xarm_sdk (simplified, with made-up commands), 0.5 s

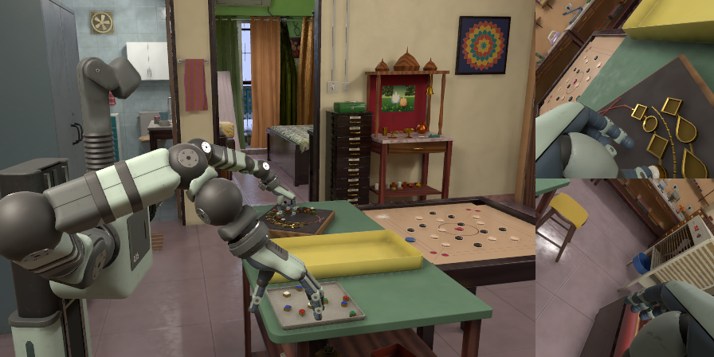R 480 -361 235, 0 0 -100, 100 0 0, 81, tips 13 -10 103, 18 89 104, 3 90 105, -11 90 102. L 480 653 66, 2 -7 -100, -100 -8 -1, 13, tips 13 -21 104, 13 -57 106, 5 -37 62, -9 -34 55. Base. Camera 487 -1018 595, -5 97 -23, 100 5 -1
right.set_servo_cartesian([479.7, -361.0, 234.8, -179.8, -0.2, 90.0])
right.set_gripper_position(850)
right.move_thumb(12.5, -10.3, 103.3)
right.move_index(17.8, 89.0, 104.3)
right.move_middle(3.3, 89.6, 105.3)
right.move_ring(-10.6, 89.9, 102.2)
left.set_servo_cartesian([479.9, 652.9, 66.1, -179.2, -4.1, -85.5])
left.set_gripper_position(142)
left.move_thumb(12.5, -20.9, 104.3)
left.move_index(12.6, -57.4, 105.7)
left.move_middle(5.5, -36.5, 61.8)
left.move_ring(-8.5, -33.8, 55.3)
base.move(0.0, 0.0, 0.0)

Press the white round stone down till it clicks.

right.set_servo_cartesian([478.8, -362.0, 234.9, -179.8, -0.3, 90.0])
left.set_servo_cartesian([483.0, 652.6, 54.7, -179.3, -4.2, -85.5])
left.set_gripper_position(140)
left.move_thumb(12.5, -21.4, 104.3)
left.move_index(12.4, -57.4, 105.2)
left.move_middle(5.5, -36.6, 62.3)
left.move_ring(-8.5, -33.8, 54.9)
base.move(0.1, 0.2, 0.0)
